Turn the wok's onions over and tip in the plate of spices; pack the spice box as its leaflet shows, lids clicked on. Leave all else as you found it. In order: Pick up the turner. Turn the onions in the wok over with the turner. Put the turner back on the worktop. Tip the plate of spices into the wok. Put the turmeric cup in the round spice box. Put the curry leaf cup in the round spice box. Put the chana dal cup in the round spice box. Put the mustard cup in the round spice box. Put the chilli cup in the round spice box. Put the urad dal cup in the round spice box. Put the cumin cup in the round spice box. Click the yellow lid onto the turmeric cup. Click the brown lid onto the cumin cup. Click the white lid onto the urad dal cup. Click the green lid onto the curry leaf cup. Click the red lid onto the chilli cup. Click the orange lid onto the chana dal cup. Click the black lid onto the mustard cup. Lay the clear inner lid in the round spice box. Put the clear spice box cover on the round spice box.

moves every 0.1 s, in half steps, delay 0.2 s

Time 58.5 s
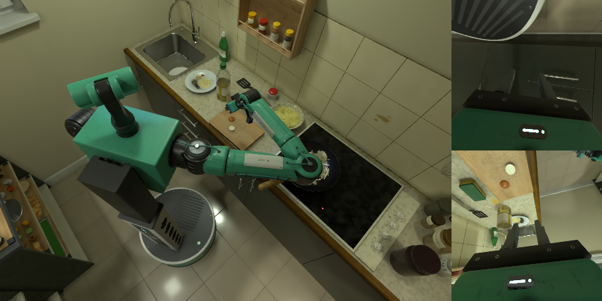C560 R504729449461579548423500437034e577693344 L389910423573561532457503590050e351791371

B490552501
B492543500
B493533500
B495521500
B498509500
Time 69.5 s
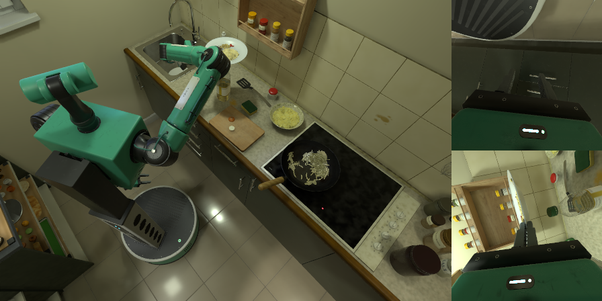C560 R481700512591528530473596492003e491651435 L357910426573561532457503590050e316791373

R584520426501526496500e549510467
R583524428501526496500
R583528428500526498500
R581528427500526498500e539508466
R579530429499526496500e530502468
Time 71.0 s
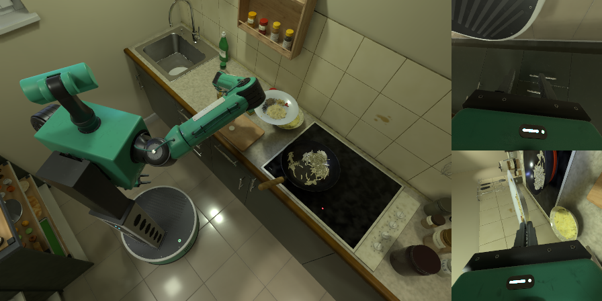C560 R546729456588529463474596512003e524660405 L357910426573561532457503590050e316791373

R565548437499524498500
R565550437499524498500
R565550437497522495500
R564550439497522495500e523560473
R564550439499522498500e525572465
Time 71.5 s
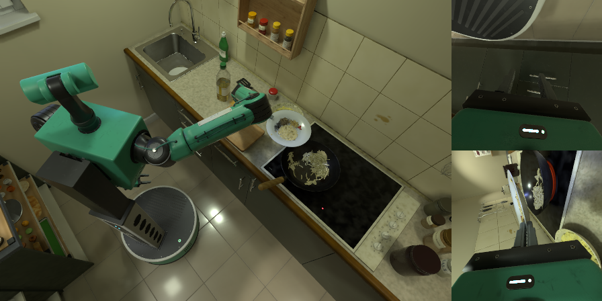C560 R566744439578529445477596518003e532671396 L357910426573561532457503590050e316791373

R562550441499520498500e517562473 Le500500502
R554544447499518498500e509546488
R540532460497514497500e504536499
R525518475497510497500e501526504
R511506488
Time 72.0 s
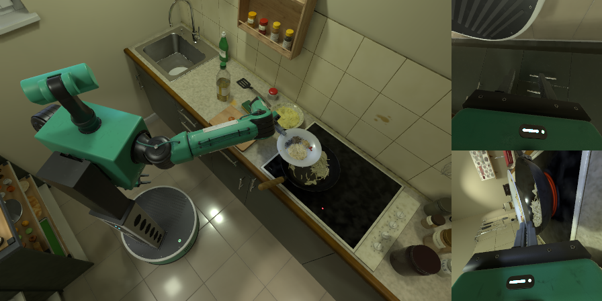C560 R583758424566530431480596522003e537685388 L357910426572561532457503590050e315791373

hold
R497494497
hold
R497494497495500497500
hold
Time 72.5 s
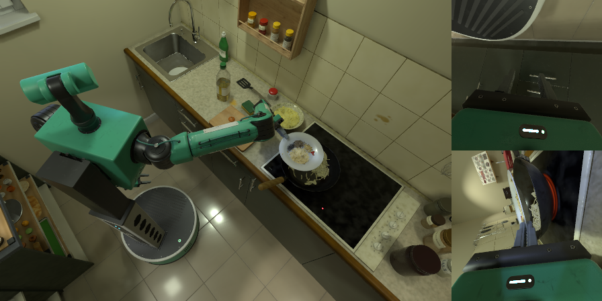C560 R585760422564529429481596522003e538688387 L357910426573561532457503590050e315791374

hold
hold
R496494499497500497500
R494492501
hold
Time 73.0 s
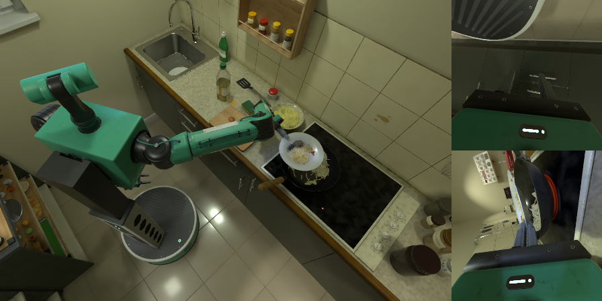C560 R585760422564528429482596521003e538688387 L357910426573561532457503590050e315791374

hold
hold
R494486501501500502500
R493476502508500508500
R493466504517500514500
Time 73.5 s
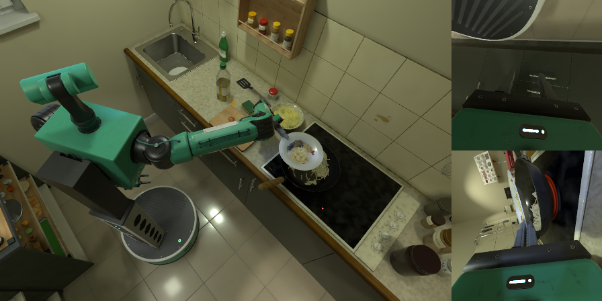C560 R585760422564528429481596521003e538688388 L357910426573561532457503590050e315791374

R492458506522500518500
R493454504524500520500
R493454502523500522500
R498456500523502522500
R501458496524500520500
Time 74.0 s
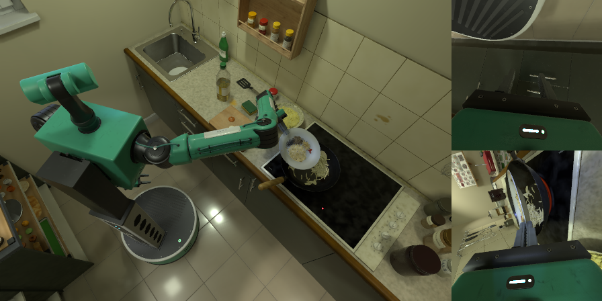C560 R584751424556554437464584540003e540683376 L357910426573561532457503590050e315791374

R504460491524500520500
R507460487524500520500
R510462484524500520500
R513464480522500518500
R516468477521500517500
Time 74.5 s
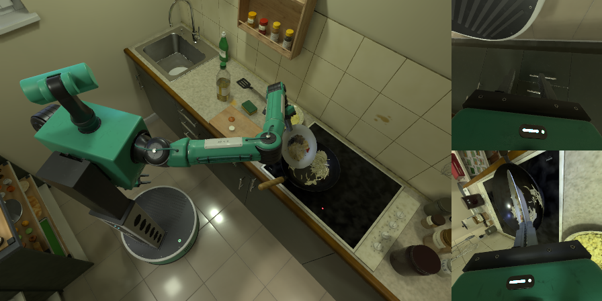C560 R585742422541579454447561559003e541682360 L357910426573561532457503590050e315791374

R518468476521500517500
R521468472521500517500
R522470468521500517500
R524472467521500517500
R527472463521500517500
